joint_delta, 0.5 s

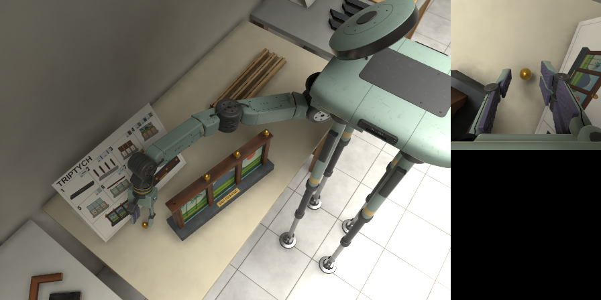R joints -46 98 -85 37 -81 80 -23, 492 716 64, -10 35 -93, 96 29 0, 46. Torso joints 608. Base. Camera -50 962 1360, 31 -42 -85, -80 -59 0

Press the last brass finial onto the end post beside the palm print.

R508474488521489475507486
